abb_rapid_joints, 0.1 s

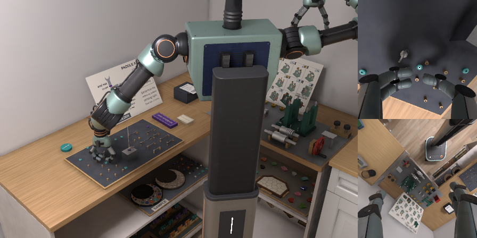R joints 39 102 126 -56 115 129, 284 -394 1472, 0 0 -100, 0 100 0, 126, tips 0 -75 146, 12 74 147, -12 74 147. L joints -22 44 80 47 -61 56, 272 518 856, 0 0 -100, -43 -90 0, 18, tips 0 18 130, 12 -17 130, -12 -17 131. Torso joints 939. Base. Camera -1352 357 2066, 85 -10 -52, -12 -99 0
T_ROB_R: MoveAbsJ [39.5,101.9,125.9,-56.4,115.0,129.2], vmax, fine, tool0;
T_ROB_R: g_MoveTo 126.1;
T_ROB_R: Set_thumb [0.0,-74.9,145.6];
T_ROB_R: Set_index [11.5,73.6,146.7];
T_ROB_R: Set_middle [-11.5,73.6,146.7];
T_ROB_L: MoveAbsJ [-21.8,43.7,79.7,47.4,-61.1,56.1], vmax, fine, tool0;
T_ROB_L: g_MoveTo 17.8;
T_ROB_L: Set_thumb [0.0,18.0,129.6];
T_ROB_L: Set_index [11.5,-16.6,130.3];
T_ROB_L: Set_middle [-11.5,-17.2,130.6];
Set_torso [938.9];
Set_base [0.0,0.0,0.0];

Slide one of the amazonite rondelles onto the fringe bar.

T_ROB_R: MoveAbsJ [39.5,101.9,125.9,-56.4,115.1,129.3], vmax, fine, tool0;
T_ROB_L: MoveAbsJ [-20.0,41.5,77.0,45.7,-60.8,54.8], vmax, fine, tool0;
T_ROB_L: g_MoveTo 17.7;
T_ROB_L: Set_thumb [0.0,17.8,129.5];
T_ROB_L: Set_index [11.5,-16.7,130.3];
T_ROB_L: Set_middle [-11.5,-16.8,130.5];
Set_base [-0.1,0.0,0.0];
